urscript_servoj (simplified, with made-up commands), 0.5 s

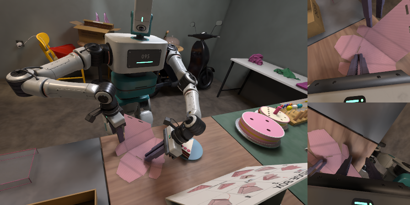R joints 68 65 -71 123 -89 87 136, 356 -227 45, -6 20 -98, -99 -16 3, 54. L joints 75 -11 -74 29 -78 82 -85, 507 -143 18, -29 -50 -81, -86 51 -1, 8. Torso joints 283. Base. Camera 822 -403 581, -67 50 -55, 52 84 14
right: servoj([1.1824, 1.1370, -1.2312, 2.1405, -1.5461, 1.5156, 2.3822])
right: rq_move(148)
left: servoj([1.3081, -0.1984, -1.2869, 0.5084, -1.3649, 1.4271, -1.4919])
left: rq_move(239)
set_torso([0.283])
set_base([0.000, 0.000, 0.0000])

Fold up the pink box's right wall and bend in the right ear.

right: servoj([1.2150, 1.0407, -1.2203, 1.9972, -1.5534, 1.5439, 2.3705])
right: rq_move(144)
left: servoj([1.2982, -0.2167, -1.2939, 0.4757, -1.3719, 1.4223, -1.5079])
left: rq_move(237)
set_torso([0.282])
set_base([0.000, 0.000, 0.0001])
